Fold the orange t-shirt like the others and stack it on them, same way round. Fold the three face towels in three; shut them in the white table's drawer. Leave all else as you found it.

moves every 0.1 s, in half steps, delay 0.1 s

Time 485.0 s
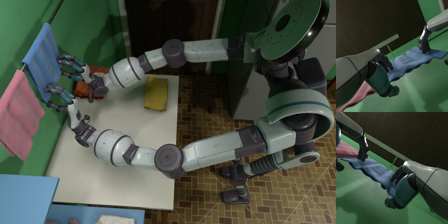C554 R379704466414450492550415485062t521517653i530599655m506599654e513716504 L378699422416450523448585494062t522483653i530401654m506401655e505724356

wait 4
Rt500503500i500499500 Lt500498500i500501500m500501500
Rt500506500i500496500m500496500 Lt500495500i500504500m500504500
Rt500506500i500495500m500495500 Lt500494500i500505500m500505500
Rt500505500i500495500m500495500 Li500505500m500505500
Ri500495500m500495500 Lt500496500i500504500m500505500
Rt500503500i500495500m500495500 Lt500497500i500504500m500505500
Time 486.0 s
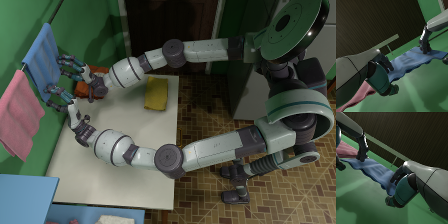C554 R379704466414450492550415485052t521523653i530595655m506595654e513716504 L378699422416451523448585494052t522478653i530406654m506406654e505724356

Rt500503500i500495500m500495500 Lt500497500i500504500m500505500
Rt500503500i500495500m500495500 Lt500497500i500504500m500505500
Rt500504500i500495500m500495500 Lt500496500i500504500m500505500
Ri500495500m500495500 Li500504500m500505500
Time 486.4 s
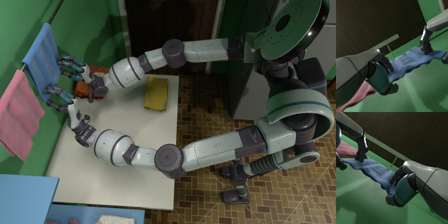C554 R379704466414450492550415485041t521526653i529588655m506588654e513716504 L378699422416451523448585494042t522474653i529412654m506413654e505724356

Rt500504500i500495500m500495500 Lt500496500i500504500m500505500
Rt500504500i500495500m500495500 Lt499496500i500504500m500505500
Rt500504500i500495500m500495500 Lt499496500i500504500m500505500
Rt500504500i500495500m500495500 Lt500496500i500504500m500505500
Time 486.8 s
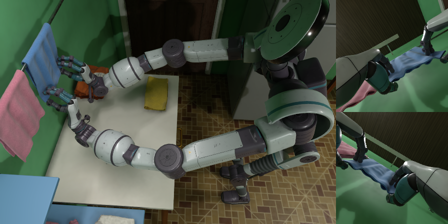C554 R379704466414450492550415485031t522530653i529582655m506582654e513716504 L378699422416451523448585494033t522470653i529416654m506418655e505724356

Rt500504500i500495500m500495500 Lt500496500i500504500m500505500
Rt500504500i500495500m500495500 Lt500496500i500504500m500505500
Rt500505500i500495500m500495500 Lt500496500i500504500m500505500
Rt500505500i500495500m500495500 Lt500496500i500504500m500505500
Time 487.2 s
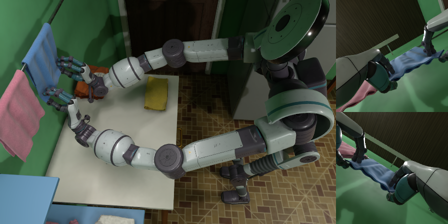C554 R379704466414450492550415485021t522535653i529576655m506576654e513716504 L378699422416451523448585494023t521466653i529421654m506424655e505724356

Rt500505500i500494500m500495500 Lt500496500i500504500m500505500
Rt500505500i500494500m500495500 Lt500495500i500504500m500505500
Rt500505500i500494500m500495500 Lt500495500i500505500m500505500
Rt499505500i500494500m500495500 Lt500495500i500505500m500505500
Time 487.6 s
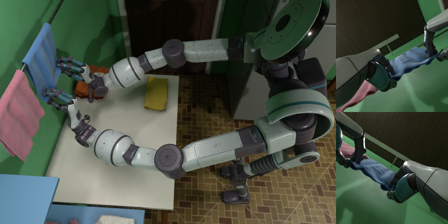C554 R379704466414450492550415485008t522541653i529569655m506570655e513716504 L378699422416451523448585494012t522461653i529426654m506431655e505724356

Rt499505500i500494499m500495500 Lt500495500i500505500m500505500
Rt500506500i500494499m500495500 Lt500495500i500505500m500506500
Rt500504499i500496499m500499499 Lt500495500i500505500
Rt501515495i500488496m500495497 Lt500495500i500506500
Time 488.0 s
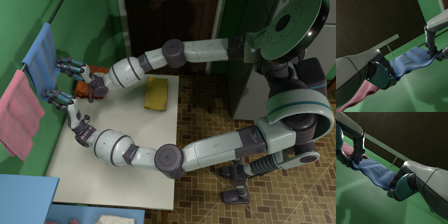C554 R379704466414450492550415485002t522543654i530566656m506565656e513716504 L378699422416451523448585494001t522455653i529431655m506437655e505724356

Rt502526490i499481492m500491495 Li500507499
Rt503532488i499477490m501489495 Lt500494498i500505498m500503498
Lt501483494i500511495m500506496
Lt503473490i499517493m501510495
